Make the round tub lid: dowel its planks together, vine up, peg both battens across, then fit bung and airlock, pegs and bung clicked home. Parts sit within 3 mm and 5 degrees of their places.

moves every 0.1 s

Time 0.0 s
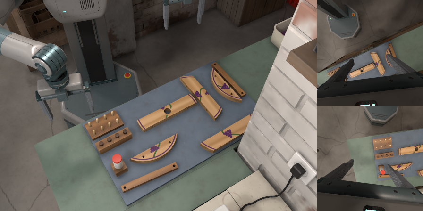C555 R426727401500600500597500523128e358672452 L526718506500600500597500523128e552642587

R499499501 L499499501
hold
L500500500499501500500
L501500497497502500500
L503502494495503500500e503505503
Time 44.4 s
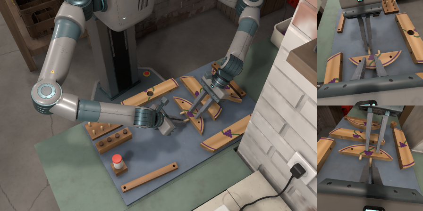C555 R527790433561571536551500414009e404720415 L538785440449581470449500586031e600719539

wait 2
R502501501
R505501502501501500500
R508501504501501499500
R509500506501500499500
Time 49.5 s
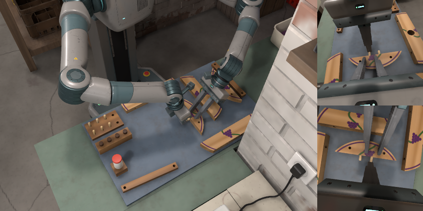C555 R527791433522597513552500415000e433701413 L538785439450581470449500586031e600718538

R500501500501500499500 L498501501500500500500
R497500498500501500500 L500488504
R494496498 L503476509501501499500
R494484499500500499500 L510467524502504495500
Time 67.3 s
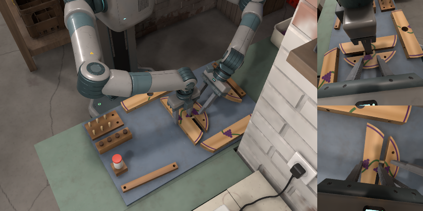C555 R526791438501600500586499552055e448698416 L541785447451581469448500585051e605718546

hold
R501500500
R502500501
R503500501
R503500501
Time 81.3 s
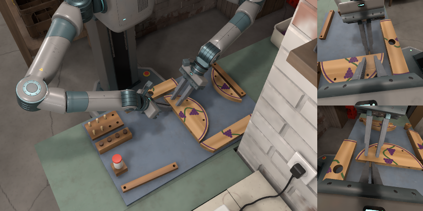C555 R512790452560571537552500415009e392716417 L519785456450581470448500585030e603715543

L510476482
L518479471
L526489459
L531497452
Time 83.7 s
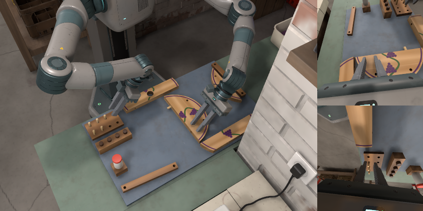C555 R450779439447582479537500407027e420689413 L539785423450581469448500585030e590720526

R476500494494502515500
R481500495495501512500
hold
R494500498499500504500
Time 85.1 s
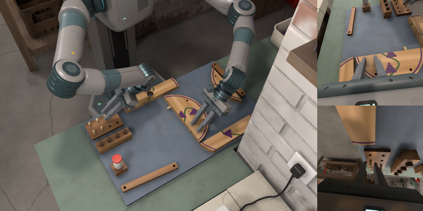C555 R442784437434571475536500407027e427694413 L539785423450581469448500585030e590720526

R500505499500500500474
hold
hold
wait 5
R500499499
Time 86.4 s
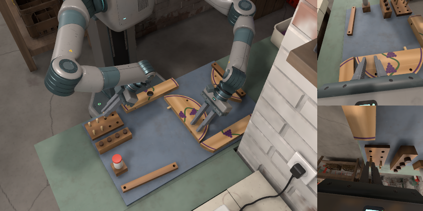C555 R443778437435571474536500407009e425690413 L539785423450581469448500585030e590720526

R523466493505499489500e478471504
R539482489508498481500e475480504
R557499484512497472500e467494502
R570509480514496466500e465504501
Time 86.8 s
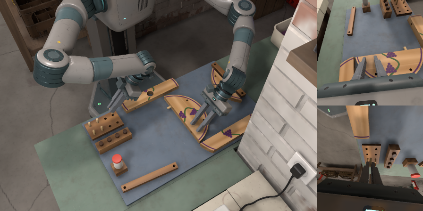C555 R454770435449584480538501407009e417682415 L539785423450581469448500585030e590720526

R578515478516495462500
R581517477517494460500
R582517477518494459500
R583517477519495459500
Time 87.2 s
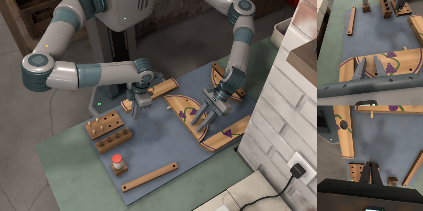C555 R479774429489599496544501410009e406688414 L539785423450581469448500585030e590720526

R582517477519495460500e481538499
R580517477520496461500e490538499
R575516479519496463500e497541499 Le493513495
R569515480517497466500
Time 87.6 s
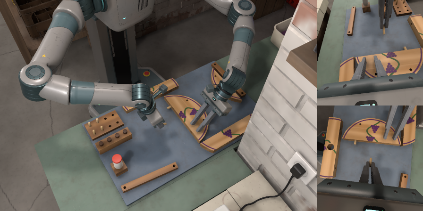C555 R505780422530593519549502413009e402700414 L539785423450581469448500585030e590720526

R561514481515498470500
R551515484513498475500
R539518488510499481500
R527521492507499486500
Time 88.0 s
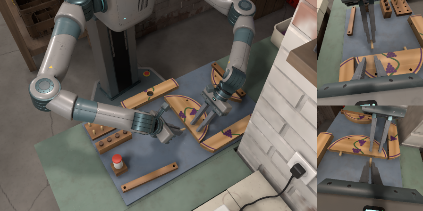C555 R523784417555576534552501415009e406714414 L539785423450581469448500585030e590720526

R517520496505500492500
R509517498
R504511499501500498500
hold
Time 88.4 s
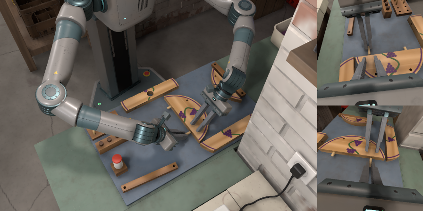C555 R527789416560571537553500415009e408721414 L539785423450581469448500585030e590720526

hold
hold
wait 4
R501502499
R502502500500500501500
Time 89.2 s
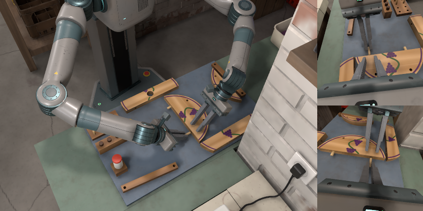C555 R528790416560571537553500415009e408722415 L539785423450581469448500585030e590720526

R504501502
R507500504500499500500
R509500506
R511500508501499498500
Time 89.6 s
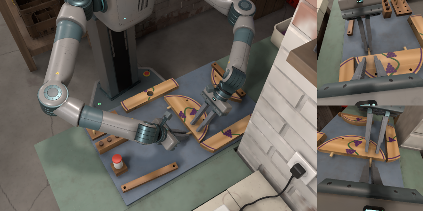C555 R529790417559571537553500415009e410722414 L539785423450581469448500585030e590720526

R515500512
R518500515
R521500517502498497500 L492527502503501500500
R518501515502498498500
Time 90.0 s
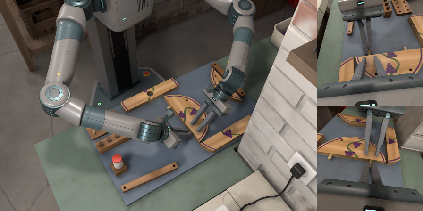C555 R531790418560571537553499415009e411722414 L539785423451582470448500585030e590720526

R517500515
R515500513
hold
hold
hold
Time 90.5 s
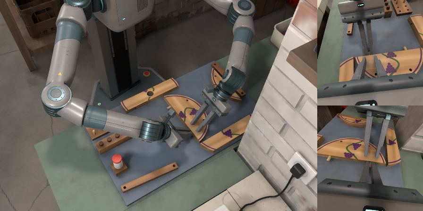C555 R533790419560571537553499415009e413722414 L539785423451582470448500585030e590720525

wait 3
R505500505501499499500
R501501500501500501500
R500501499
R500501499500500501512
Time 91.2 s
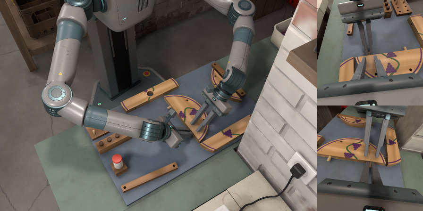C555 R533790419560571537553500415009e413722414 L539785423450581470448500585030e590720526

R501501500500500500500
hold
hold
L495525503
L497514503502500499500
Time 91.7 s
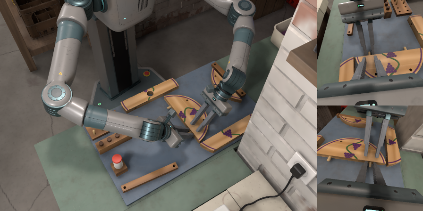C555 R533790419560571537553500415021e413722414 L539785423450581470448500585030e590720526

L499502502500500500500
L497491504
R499498500 L494481509500500500503
R498488502499500501500e502488498 L488477519
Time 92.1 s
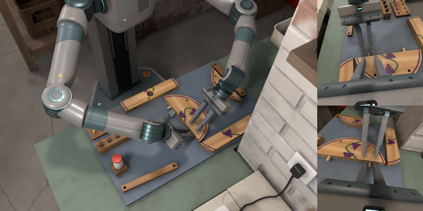C555 R533790418560571537553500415021e412722414 L537783424450581470448500585033e591719527

R495477505498500502500e500480497 L484480530500500499507
R491473512496500506500e498474497 L481492537
R483480519494500511507e498469497 L481501538500500500507
R472489532490500518500 L484509531
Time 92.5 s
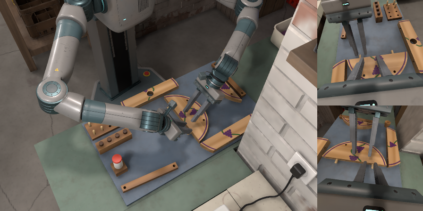C555 R529783422554577534553500415028e411714413 L532780435451582469447501585047e597714533

R461496544486500523512 L487515524500501501503
R452499555484500525500 L492516515
R449500560484501525511 L495515509
R450500560486501523500e520465500 L497515505501500500500
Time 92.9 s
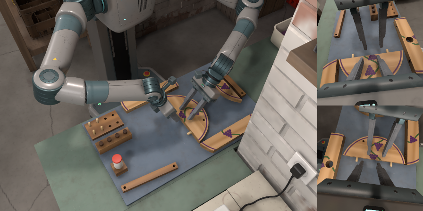C555 R515782440531593519552500415051e412699413 L529785439450581470448500585050e599717536

R453500557488501521508e529471501 L496517503502500500500
R457500553490500518500e530477501 L495520503502500499500
R462501548491500516506e533483501 L494525503503501499500
R467502541493500513500e534487503 L494526504
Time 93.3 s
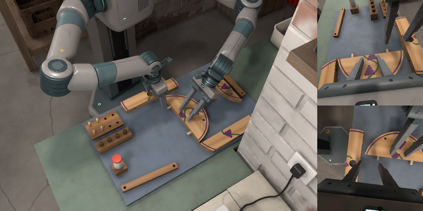C555 R501782457513599507552499414065e420691413 L529785439451581469448500585050e598718536

R472502536494500511504
R476502529496500509500
R480501524497500508503
R485500517498500506500
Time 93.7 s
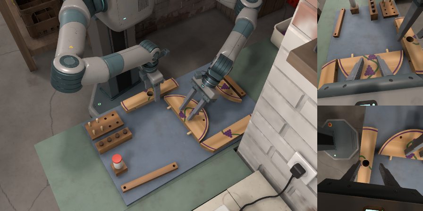C555 R493783467503600501551500414072e430688414 L529785439450581469448500585050e598718536

R490500512498500504500
R494500507
R497500503
hold
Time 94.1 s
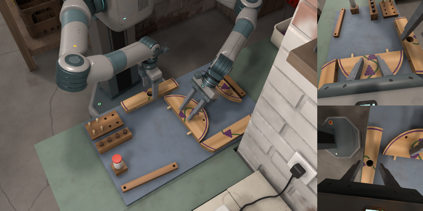C555 R491782470500600500551500414072e433687414 L529785439450581469448500585050e598718536

hold
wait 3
R499512499
R499523500
R499527500e507517499
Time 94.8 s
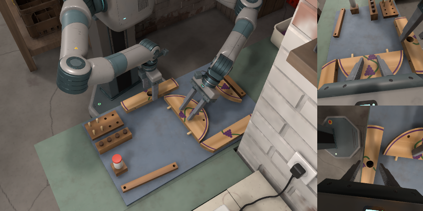C555 R491787470500600500551500414072e434690414 L529785439450581469448500585050e598718536

R499523500
R499514499
R499507499500500500472
hold
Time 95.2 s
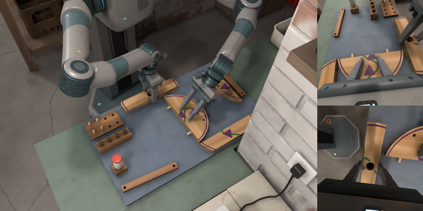C555 R491791470500600500551500414055e435693414 L529785439450581469448500585050e598718536

hold
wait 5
R500498499
R500487499
R500473498500501500500
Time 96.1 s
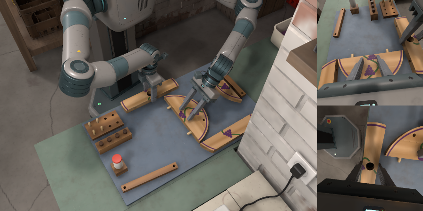C555 R491790470500600500551500414055e435693414 L529785439450581469448500585050e598718536

R498462495500506500500
R495458491501513500500
R490467484501522500500e471477502
R487478479500530500500
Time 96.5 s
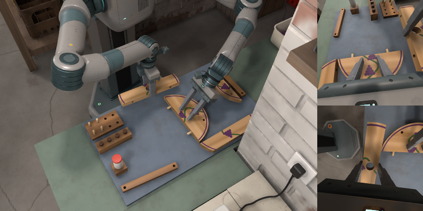C555 R490778468500600500540500408055e429685414 L529785439450581469448500585050e598718536

R487489474500537500500
R487495471500540500500
R490498469500542500500e469502500
R493499468500542500500e474500501
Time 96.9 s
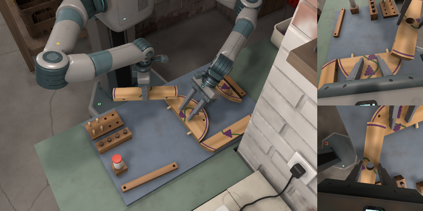C555 R486775459500600500498500400055e417684414 L529785439450581469448500585050e598718536

R498500467500542500500
R504501466500542500500
R513502464500542500500
R523504461500541500500
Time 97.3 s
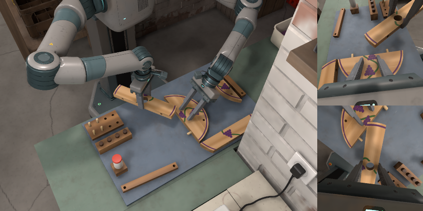C555 R486776448500600501451501413055e412685414 L529785439450581469448500585050e598718536

R536506460499538500500e526502499
R547509461499533500500e540502499
R553509466499525500500
R553510472500518500500
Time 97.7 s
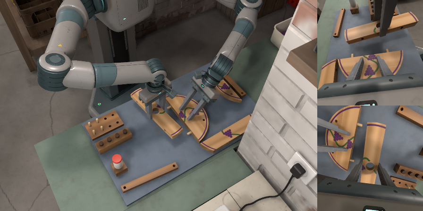C555 R500778435499600501421500439055e422686414 L529785439450581469448500585050e598718536

R545515480500511499500
R535521486499506499500
R521525492499503499500
R510525496
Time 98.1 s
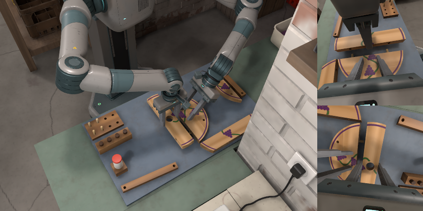C555 R513784430500600500415500448055e434690414 L529785439450581469448500585050e598718536

R503522499
R501516499
R500510499
hold
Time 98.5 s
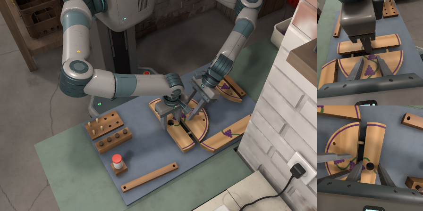C555 R513790430500600500415500448055e435693414 L529785439450581469448500585050e598718536

hold
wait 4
R500501501
R501502501
R502502502
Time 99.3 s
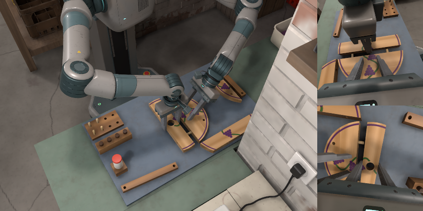C555 R514791430500600500415500448055e436694414 L529785439450581469448500585050e598718536

R504501502
R504500503
R504500503
R503500502
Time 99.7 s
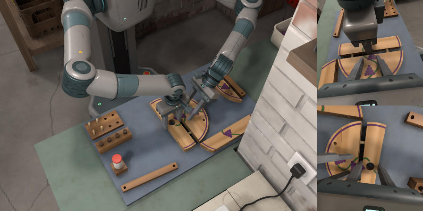C555 R515791431500600500415500448055e437694414 L529785439450581469448500585050e598718536

hold
hold
hold
R502500501501500499510
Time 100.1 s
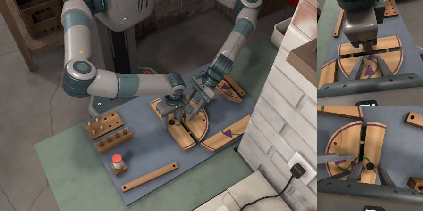C555 R515791431499600500415499448056e438694414 L529785439451581469448500585050e598718536

R502500501501500499504
hold
hold
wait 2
R501500500501500498500
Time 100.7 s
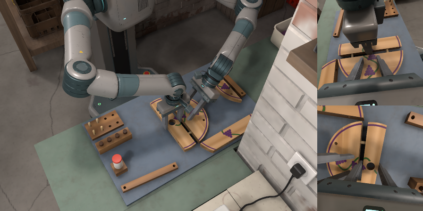C555 R515791431500600500415500448060e437694414 L529785439450581469448500585050e598718536

R501496500505500491500e479503497
R501492500510500483500e457507495
R500490500515500477500
R501490500516500474504
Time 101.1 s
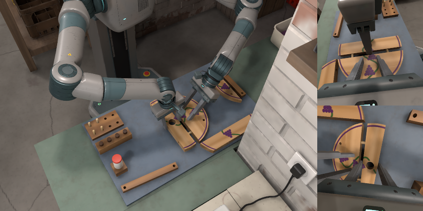C555 R515789431517598511416520449060e426696413 L529785439450581469448500585050e598718536

R504492502512500480500
R509495505
R514497507503500495500
R518498510502499497500
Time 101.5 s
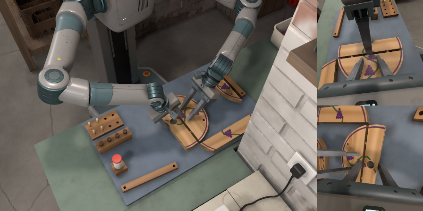C555 R518787433530594518420535451064e416700412 L529785439451581469448500585050e598718536

R513499508502499497500
R510499507502499496500
hold
hold
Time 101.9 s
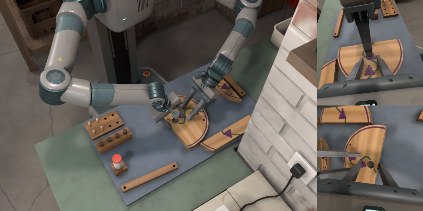C555 R519787433532593519421537451065e417701412 L529785439451582470448500585050e598718536

R507500505
L493526503
hold
hold
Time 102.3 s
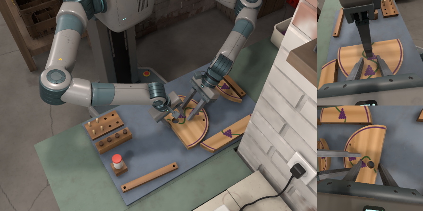C555 R519787434531593519421536451065e417701412 L529785439451582470448500585050e598718535

R503500502501500499500
R500500500500501500500
R498498498
R497495498501500500500 L494524503
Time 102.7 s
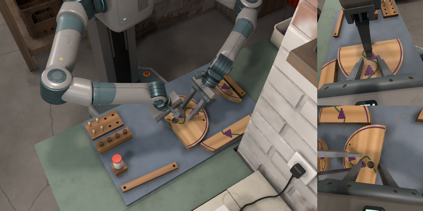C555 R519787433530594518420535451064e418701412 L529785439451581470448500585050e598718536

R497483498 L497514503502500500500
R495472498501499500500 L499502501500500500500
R487465497502496503500 L499491499
R476464497504491506497 L499481493
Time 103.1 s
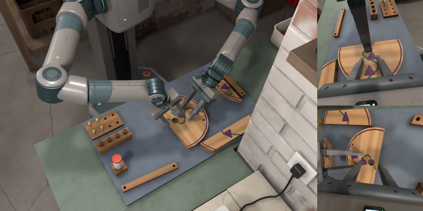C555 R516779432528594520421535450064e415698413 L529785439450581470448500585050e599718536

R457472496506483512500e492484502 L499477480
R440483495508476517495 L500480469500500500493e481489473
R429492493509471521500 L500490459e473497466
R423498492508468524493 L501497453500500500494
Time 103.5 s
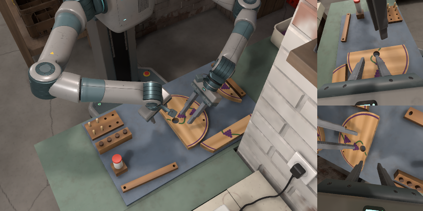C555 R497773430504595532431526433049e411693413 L529779428450581470448500585036e594714529

R421500492507467526500 L501504455
R420500492504466526494 L501507460500500500495
R421499492502466526500 L501511470
R424499492500466525494 L501514479
